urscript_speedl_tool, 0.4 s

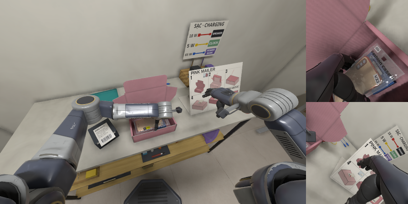R 289 378 336, 12 96 26, -29 -22 93, 96, tips 15 -12 123, 21 106 124, 4 106 125, -13 107 122, -28 104 102. L 0 557 351, -13 98 -15, 31 -11 -95, 85, tips 15 5 124, 21 -98 125, 4 -92 125, -13 -98 122, -28 -92 108. Base. Camera 589, 0 73 69, 100 0 0

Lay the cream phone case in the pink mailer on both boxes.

speedl(in_tool([0.000, 0.000, 0.000, 0.00, 0.00, 0.00]), a=5) # right
rq_move(0) # right
set_thumb([0.000, 0.000, 0.000]) # right
set_index([0.000, 0.000, 0.000]) # right
set_middle([0.000, 0.000, 0.000]) # right
set_ring([0.000, 0.000, 0.000]) # right
set_little([0.000, 0.000, 0.000]) # right
speedl(in_tool([-0.004, 0.002, -0.023, 0.00, 0.00, 0.00]), a=5) # left
rq_move(65) # left
set_thumb([0.000, 0.029, -0.002]) # left
set_index([0.001, -0.014, -0.002]) # left
set_middle([0.000, -0.006, 0.000]) # left
set_ring([0.000, -0.003, 0.000]) # left
set_little([0.000, 0.000, 0.000]) # left
set_base([0.000, 0.000, 0.000])
